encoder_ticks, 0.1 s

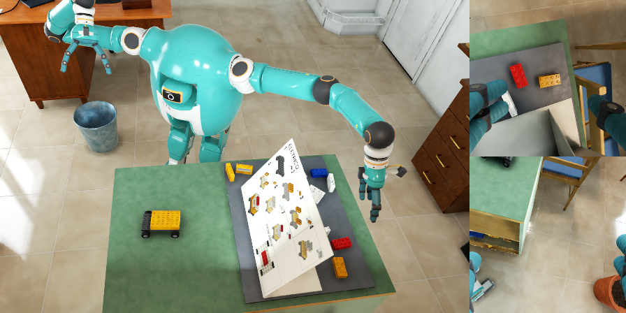R joints 45 84 32 141 -68 101 -69, 306 -260 1193, 57 29 -77, 68 -69 25, 126, tips 0 -75 146, 12 74 147, -12 74 147. L joints 73 105 -53 51 -89 87 -14, 377 779 1128, 20 27 -94, 92 27 28, 77, tips 0 48 146, 12 -46 147, -12 -46 147. Torso joints 468. Base. Camera 1080 588 1964, -63 -21 -75, -40 91 8
2558,2999,2415,3652,1270,3200,1260,126,0,-75,146,12,74,147,-12,74,147,2882,3245,1448,2630,1034,3039,1890,77,0,48,146,12,-46,147,-12,-46,147,468,0,0,2048

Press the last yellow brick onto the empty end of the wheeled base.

2558,3000,2414,3652,1270,3200,1260,126,0,-75,146,12,74,147,-12,74,147,2798,3256,1410,2621,1133,3005,2002,78,0,48,146,12,-47,147,-12,-47,147,468,0,0,2048
